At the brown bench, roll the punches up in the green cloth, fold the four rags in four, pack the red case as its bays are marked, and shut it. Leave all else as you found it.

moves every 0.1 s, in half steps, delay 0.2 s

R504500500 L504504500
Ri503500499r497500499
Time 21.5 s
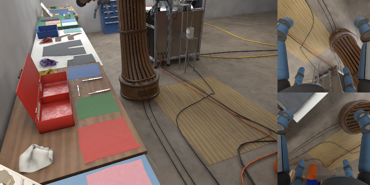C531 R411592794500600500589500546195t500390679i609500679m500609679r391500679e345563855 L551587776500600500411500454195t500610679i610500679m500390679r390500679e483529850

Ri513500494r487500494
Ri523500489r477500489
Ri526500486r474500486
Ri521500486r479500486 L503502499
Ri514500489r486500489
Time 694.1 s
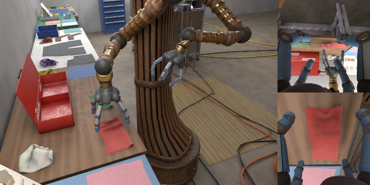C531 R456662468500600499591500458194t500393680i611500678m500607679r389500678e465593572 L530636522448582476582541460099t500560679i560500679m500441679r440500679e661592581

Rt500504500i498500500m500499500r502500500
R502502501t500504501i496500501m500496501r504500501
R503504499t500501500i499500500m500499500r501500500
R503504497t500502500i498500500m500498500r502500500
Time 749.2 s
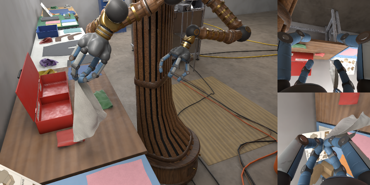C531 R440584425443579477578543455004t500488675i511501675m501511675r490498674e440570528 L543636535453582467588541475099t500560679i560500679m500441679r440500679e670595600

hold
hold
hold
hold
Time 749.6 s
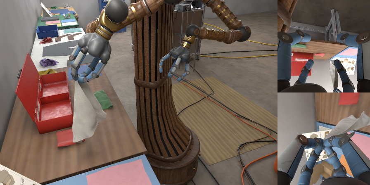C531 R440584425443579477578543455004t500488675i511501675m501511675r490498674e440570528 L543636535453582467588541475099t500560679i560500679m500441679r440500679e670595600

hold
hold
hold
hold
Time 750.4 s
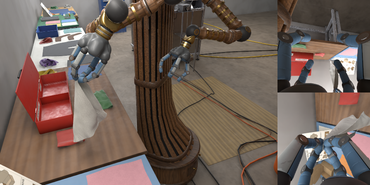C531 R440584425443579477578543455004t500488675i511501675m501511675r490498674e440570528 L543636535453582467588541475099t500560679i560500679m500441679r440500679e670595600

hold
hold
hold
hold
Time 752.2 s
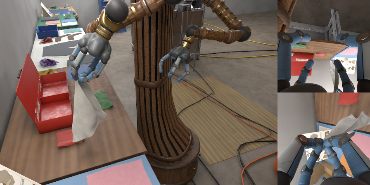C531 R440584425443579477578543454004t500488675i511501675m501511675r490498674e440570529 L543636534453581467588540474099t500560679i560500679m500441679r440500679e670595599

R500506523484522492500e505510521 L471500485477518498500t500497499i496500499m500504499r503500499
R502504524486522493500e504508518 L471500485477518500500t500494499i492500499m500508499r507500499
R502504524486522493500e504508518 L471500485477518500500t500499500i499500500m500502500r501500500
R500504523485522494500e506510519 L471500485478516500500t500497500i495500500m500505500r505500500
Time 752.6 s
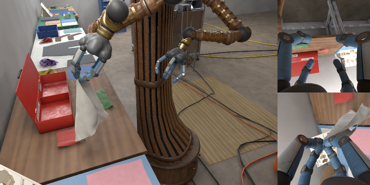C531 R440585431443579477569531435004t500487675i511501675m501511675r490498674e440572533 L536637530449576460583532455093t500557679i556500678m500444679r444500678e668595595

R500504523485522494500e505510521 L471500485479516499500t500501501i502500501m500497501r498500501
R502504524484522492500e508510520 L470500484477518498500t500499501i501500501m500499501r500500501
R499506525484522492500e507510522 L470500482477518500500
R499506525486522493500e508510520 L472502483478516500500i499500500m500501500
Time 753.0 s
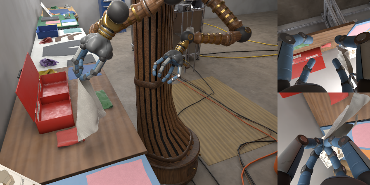C531 R440587435443579477559520422004t500487675i511501674m500511675r490498674e442574538 L529637526444570455576523440084t500553678i551500678m500449678r448500678e667594591

R502504524486522493500e508512518 L471500485479516499500t500499500i499500500r501500500
R502504524485522494500e510512519 L472500483479518499500t500498500i498500500m500502500r502500500
R500506523485522494500e510514519 L472500483478518500500t500496499i495500499m500505499r505500499
R500504523486522493500e510514519 L472500483477518500500t500498500i498500500m500502500r502500500
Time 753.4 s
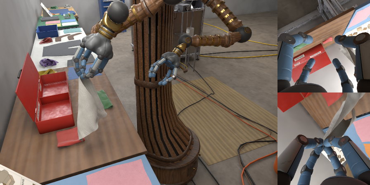C531 R440588440444580477545507411004t500487676i511501674m500511675r490498674e444576543 L522637522439563452568511427085t500553679i552500679m500448679r447500679e665593587

R502504524484522492500e512514519 L471500485477518498500t500497499i496500499m500504499r504500499
R500504523484522492500e512514519 L472502483477516498500t500499500i499500500m500501500r501500500
R500504522488520493500e509512516 L471502481477512498500t500497499i496500499m500504499r504500499
R499502519489518496500e508506514 L472502477478506496500t500499500i499500500m500501500r501500500
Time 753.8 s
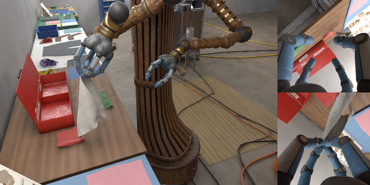C531 R440589445444580477530494405005t500487676i511501674m500511675r489498674e446579548 L516637517432556452557497418078t500549679i549500679m500451679r450500679e663591582

R500502517489516496500e506506513 L472504477479504494500t500498500i497500500m500503500r503500500
R502504518489516494500e507506511 L473504475479504494500t500495499i493500498m500507498r507500498
R501504520491516495500e507506511 L471504474476504495500t500501500i501500500m500500501r500500501
R500502517491516495500e507506511 L473502475476504495500t500497499i496500499m500504499r504500499
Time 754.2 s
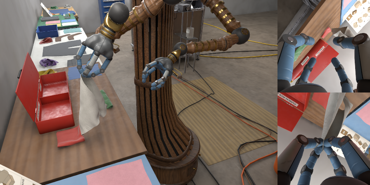C531 R440590448444580477516483403005t500487676i511501674m500511675r489498674e448582552 L509637512431550448550482416074t500547678i547500678m500454678r453500678e657593579

R502502518489516494500e508508512 L472502477478506496500t500500501i502500502m500498501r499500501
R502502518489516494500e508508514 L473502475479506494500t500499500i499500500m500502499r502500499
R500502517489516494500e510510512 L473504475477504493500t500496499i493500498m500508498r508500498
R500502517489516494500e510510512 L473504475476504495500t500498501i498500501m500501501r501500501
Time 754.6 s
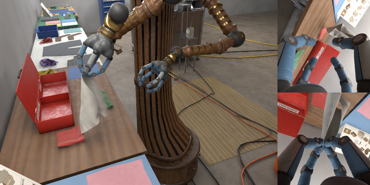C531 R440592452445581478503476403005t500487676i511501674m500511675r489498674e450583555 L503638506430543443546466418067t500544678i543500678m500457678r457500678e651597578

R502502518489516494500e510510512 L473504475476504495500t500499500i498500500m500501500r501500500
R502504518489516496500e510510512 L473504475478504496500t500501501i502500502m500498502r498500502
R500504517491516496500e511510511 L470504476479506494500t500499500i499500500m500501500r501500500
R499502519491516495500e511510511 L473502475477506493500t500495498i494500498m500506498r506500498
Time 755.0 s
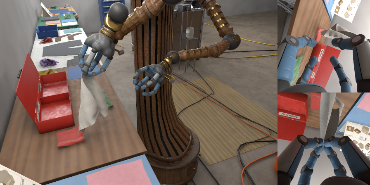C531 R440592455446581478490468406005t500487676i511501674m500511675r489498674e453585558 L496639499430536439541450424063t500542678i541500678m500460678r459500678e644602577

R502502518489516494500e513510511 L473502475476504495500t500497500i498500500m500501500r501500500
R503502516489516494500e511512511 L475504476480504497500t500498499i496500499m500504499r504500499
R502500511 L485502488488502498500t500502502i502500502m500497502r498500502
R502500505498504499500 Lt500499500i498500500m500502500r502500500
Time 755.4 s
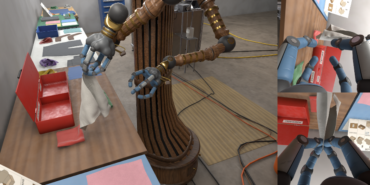C531 R440594459447582478477461411005t500487676i510501674m500511675r489498674e455588561 L490639493428529436535436432057t500539677i538500677m500463677r462500677e636605576

L501498503t500495498i492500497m500508497r507500497
R502498501 Lt500499500i502500500m500498500r498500500
Lt500502501
Li506500502m500494502
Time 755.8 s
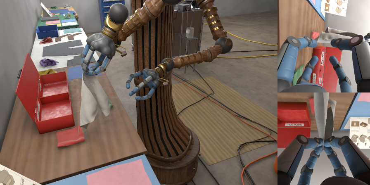C531 R440594460447582479472459413005t500487676i510501674m500511675r489498674e457589562 L488640491428526435534432435054t500538678i536500678m500465677r464500677e634607577

Lr498500501
Lm500499501
L504498501
R501498503
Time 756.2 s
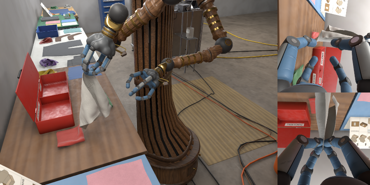C531 R440594460447582479472459413005t500487676i510501674m500511675r489498674e456589562 L488640491428526435534432435059t500540678i539500678m500461678r460500678e634607577

hold
hold
hold
hold
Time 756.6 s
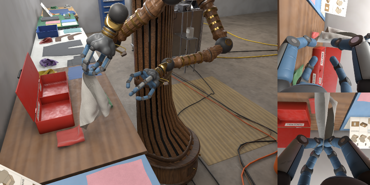C531 R440594460447582479473459413005t500487676i510501674m500511675r489498674e456589562 L488640491428526435534432435060t500540679i540500679m500460679r460500678e634607577

hold
hold
hold
hold
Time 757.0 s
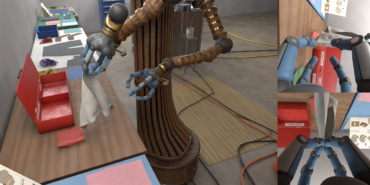C531 R440594460447582479473459413005t500487676i510501674m500511675r489498674e456589562 L488640491428526435534432435060t500540679i540500679m500460679r460500678e634607577

hold
hold
hold
hold
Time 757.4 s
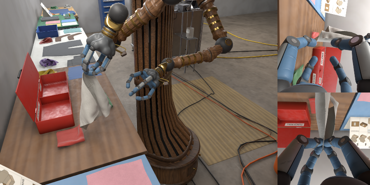C531 R440594460447582479473459413005t500487676i510501674m500511675r489498674e456589562 L488640491428526435534432435060t500540679i540500679m500460679r460500678e634607577

hold
hold
hold
hold
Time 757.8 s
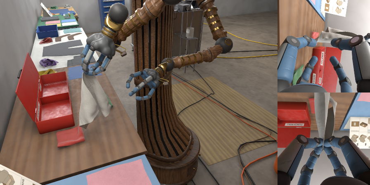C531 R440594460447582479473459413005t500487676i510501674m500511675r489498674e456589562 L488640491428526435534432435060t500540679i540500679m500460679r460500678e634607577

hold
hold
hold
hold
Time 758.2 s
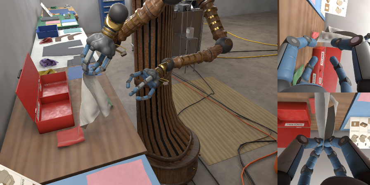C531 R440594460447582479473459413005t500487676i510501674m500511675r489498674e456589562 L488640491428526435534432435060t500540679i540500679m500460679r460500678e634607577

hold
hold
hold
hold
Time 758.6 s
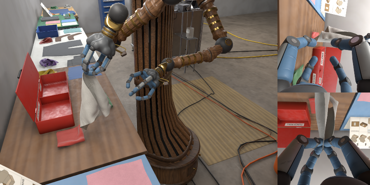C531 R440594460447582479473459413005t500487676i510501674m500511675r489498674e456589562 L488640491428526435534432435060t500540679i540500679m500460679r460500678e634607577

hold
hold
hold
hold
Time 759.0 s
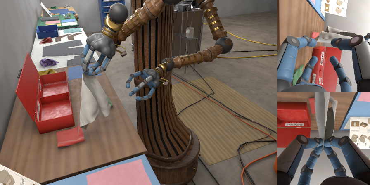C531 R440594460447582479473459413005t500487676i510501674m500511675r489498674e456589562 L488640491428526435534432435060t500540679i540500679m500460679r460500678e634607577

hold
hold
hold
hold
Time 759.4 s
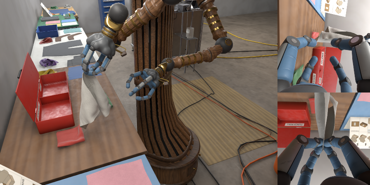C531 R440594460447582479473459413005t500487676i510501674m500511675r489498674e456589562 L488640491428526435534432435060t500540679i540500679m500460679r460500678e634607577

hold
hold
L487504501498496499500
L475508499500492500500m500501500r499500500
L470510500500490500500t500497499i496500499m500505498r504500499
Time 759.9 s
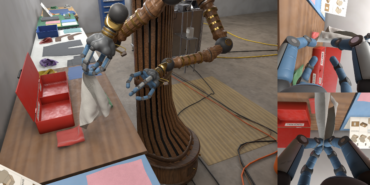C531 R440594460447582479473459413005t500487676i510501674m500511675r489498674e456589562 L488640491428526435534432435060t500540679i540500679m500460679r460500678e634607577

L470510500500490500500t500498500i499500500m500501500r501500500
L470510500500490500500t500498499i496500499m500504499r504500499
L472510500500490500500t500500501i501500501m500499501r500500501
L473508498497488501500
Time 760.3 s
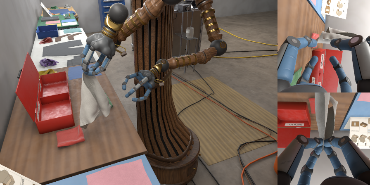C531 R440594460447582479473459413005t500487676i510501674m500511675r489498674e456589562 L482642490432526431538432437055t500538678i538500678m500463678r462500678e625612579

L473508498497488501500t500500501i501500501m500499501
L472510500500490500500
L473510498500490500500
L473508498500490500500
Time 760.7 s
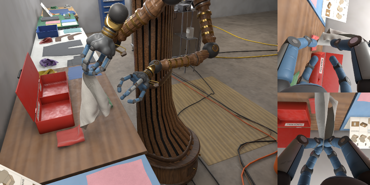C531 R440594460447582479473459413005t500487676i510501674m500511675r489498674e456589562 L476644489438526426542432441056t500538679i538500679m500462679r462500679e615617583

L474510501500490500500
L485504501
hold
hold
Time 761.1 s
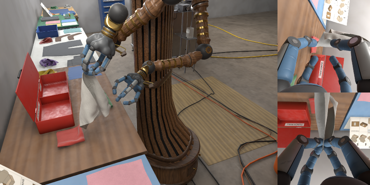C531 R440594460447582479473459413005t500487676i510501674m500511675r489498674e456589562 L469646489444526422546432444056t500538679i538500679m500462679r462500679e605619585

hold
hold
hold
hold
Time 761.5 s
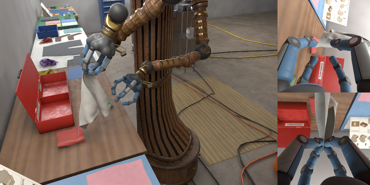C531 R440594460447582479473459413005t500487676i510501674m500511675r489498674e456589562 L469647489444526421547432444056t500538679i538500679m500462679r462500679e604620585

L503498499
hold
hold
hold
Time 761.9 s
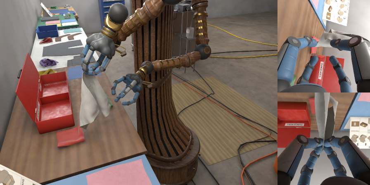C531 R440594460447582479472459413005t500487676i510501674m500511675r489498674e456589562 L469647488444526421547432444056t500538679i538500679m500462679r462500679e604620585

hold
L490494488500494500500t500498499i497500499m500503499r503500499
L478490473503488499500t500495498i493500497m500508497r507500497
L472488466503486499500t500499500i499500500m500501500r501500500
L472488466503486499500t500498500i496500499m500504499r504500499
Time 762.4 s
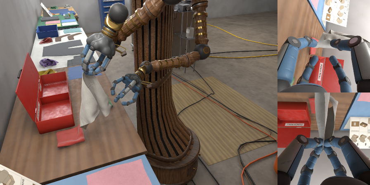C531 R440594460447582479473459413005t500487676i510501674m500511675r489498674e456589562 L467646486446526420548432445053t500537678i537500679m500464679r463500679e602619584

L471486468503484499500t500500501i501500501m500499501r499500501
L473488469503486499500i499500500m500501500r501500500
L481494471t500495498i493500498m500507498r507500498
L489502477500498500500t500499500i501500500m500499500r499500500
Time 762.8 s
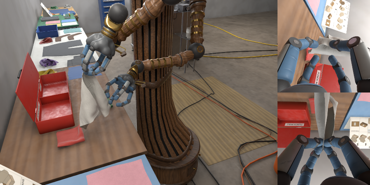C531 R440594460447582479473459413005t500487676i510501674m500511675r489498674e456589562 L461644478456529415553432449048t500535679i534500678m500467678r466500678e591615577

L494504476t500496498i495500498m500505498r505500498
L491506478t500501501i502500502m500497502r498500502
L491506478t500499500i498500500m500503500r502500500
L491506478t500495498i492500497m500508497r507500497
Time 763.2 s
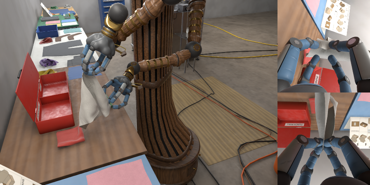C531 R440594460447582479473459413005t500487676i510501674m500511675r489498674e456589562 L458644473458529414554432450041t500531677i531500677m500470677r469500677e584611572

L491506478t500501501i502500501m500498501r498500501
L491506479i504500502r496500502
L496502488
hold
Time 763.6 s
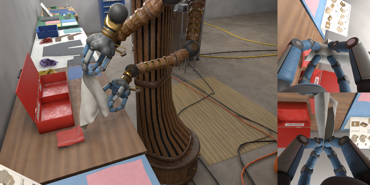C531 R440594460447582479472459413005t500487676i510501674m500511675r489498674e456589562 L455646467458529414554432450039t500530678i529500677m500472677r471500677e580608569

hold
hold
hold
L504500500
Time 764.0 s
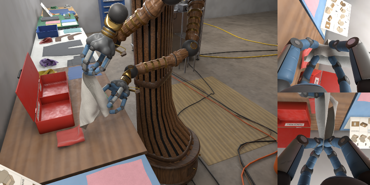C531 R440594460447582479472459413005t500487676i510501674m500511675r489498674e456589562 L454647466458529414554432450045t500533679i532500679m500468679r467500679e578607568

hold
L504500500
hold
hold
hold
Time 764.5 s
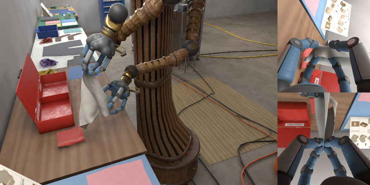C531 R440594460447582479472459413005t500487676i510501674m500511675r489498674e456589562 L455647466458529414554432450045t500533679i532500679m500468679r467500679e578607568

hold
Lt500499499i498500499m500502499r501500499
Lt500495498i493500497m500507497r507500497
Lt500496500i496500500m500504500r504500500
Lt500498500i496500499m500504499r504500499
Lt500493497i490500496m500510496r510500496
Lt500501500i501500500m500499500r499500500
Lt500498500i498500500m500502500r502500500
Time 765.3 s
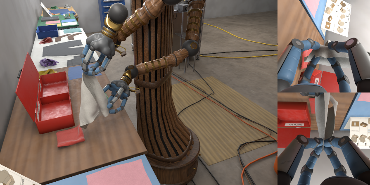C531 R440594460447582479472459413005t500487676i510501674m500511675r489498674e456589562 L455647466458529414554432450037t500529678i528500678m500472678r472500678e578607568

Lt500503502i505500503m500496503r495500503
Li501500501m500500501r499500501
Lt500495498i492500497m500508497r508500497
Lt500501500i501500500m500499500r499500500
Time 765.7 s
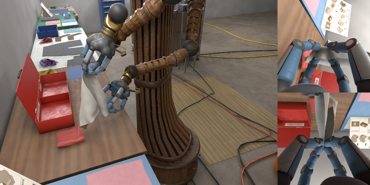C531 R440594460447582479472459413005t500487676i510501674m500511675r489498674e456589562 L455647466458529414554432450032t500527678i525500677m500475677r474500677e578607568

Lt500496499i495500498m500506498r505500498
Lt500492497i490500495m500511495r510500495
Lt500489495i486500493m500515492r514500493
Lt500504502i506500503m500495503r494500503
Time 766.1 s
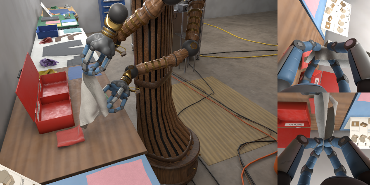C531 R440594460447582479472459413005t500487676i510501674m500511675r489498674e456589562 L455647466458529414554432450029t500526677i523500676m500477677r476500676e578607568

Li512500507m500486507r488500507
Lt500507503i509499505m500491505r490500505
Lt500496499i495500498m500504498r504500498
Lt500490496i486500493m500515493r514500493
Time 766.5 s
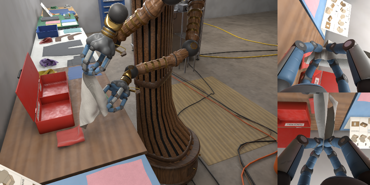C531 R440594460447582479472459413005t500487676i510501674m500511675r489498674e456589562 L455647466458529414554432450024t500524677i522500677m500480677r478500676e578607568

Lt500502501i502500501m500498501r498500501
Lt500501500i499500500m500501500r500500501
Lt500497499i495500498m500505498r504500499
Lt500490495i486500493m500514493r514500493
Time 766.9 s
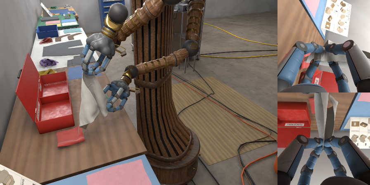C531 R440594460447582479472459413005t500487676i510501674m500511675r489498674e456589562 L455647466458529414554432450014t500519676i516500674m500485674r483500674e578607568

Lt500491496i487500493m500512493
Lt500494497m501509495r509500495
hold
Li491498495m502509495
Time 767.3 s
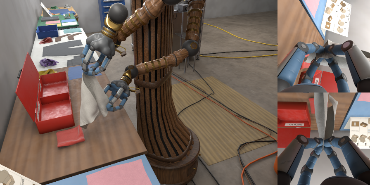C531 R440594460447582479472459413005t500487676i510501674m500511675r489498674e456589562 L455647466458529414554432450007t500516674i512501673m499488673r488500673e578607568

hold
hold
Lt500495498
L504496501
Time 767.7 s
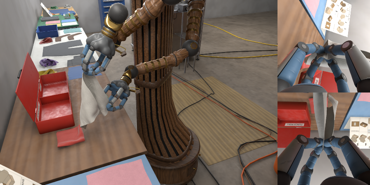C531 R440594460447582479472459413005t500487676i510501674m500511675r489498674e456589562 L455647466458529414554432450006t500515674i512502673m498489673r488500672e578607568

hold
Lr508500496
hold
Li490498495m502510495
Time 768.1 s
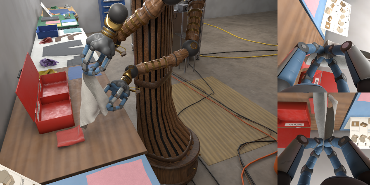C531 R440594460447582479472459413005t500487676i510501674m500511675r489498674e456589562 L455647466458529414554432450006t500515674i512502673m498489673r488500672e579607568

Lt500495497
hold
Lt500494497
Lr509500495
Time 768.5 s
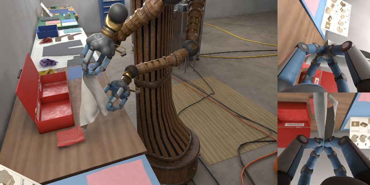C531 R440594460447582479472459413005t500487676i510501674m500511675r489498674e456589562 L455647466458529414554432450006t500515675i512502674m498489674r488500673e579607568

hold
Li489498494m502511494
R505496493504494501500 L500488506502500505500
R508492479511484506500 L494472515510504514500t500494497
R509490469514478507500 L490460520514506520500
R510490467516474508500 L490456520515508523500
R510490467516474508500 L490456522514508525500t500493497
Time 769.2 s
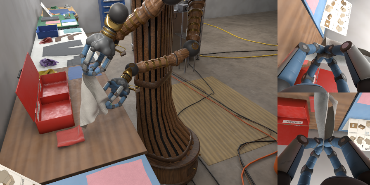C531 R440593457446582479480463409005t500487676i511501674m500511675r489498674e454586560 L453643468454530416558439446006t500514675i512502674m498489674r488500673e580608568

R510488467514474507500 L492456522514508525500
R510488467514474507500 L490456522515508523500
R510490467516476508500 L490456520515508523500i488499493m502512493r510501494
R511496470516476508500e479474464 L491462518515508523500
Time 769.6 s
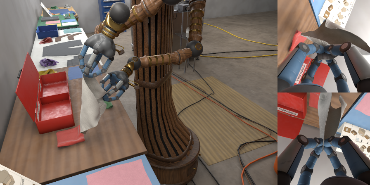C531 R442591449446581478501474403004t500487676i511501674m500511675r490497674e447578554 L450634473444530423564456437005t500514675i512501674m498489674r488499673e585609569

R510506474515474506500e496500471 L496474511518506522500t500493496
R511512476515474506500e501508475 L497480507520506520500r511501494
R513514477515476506500e499506474 L498480506523506519500
R513514477515476506500e502510471 L498480506523504519500i488498493
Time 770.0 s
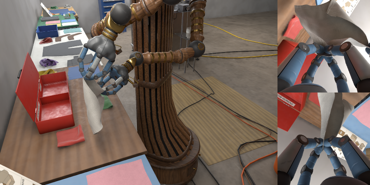C531 R443592443446581478520487403004t500487676i511501674m500511675r490498674e442573547 L448627476436530429566476429005t500514675i512502674m498489674r488500673e588609569

R513516477515474506500e504508472 L498482506523504519500m502512493
R511516476517474506500e495494474 L497482507523506519500r511500494
R511514476517476506500e493490472 L498480506521506518500
R511514476516476504500e502506471 L498482506521504518500
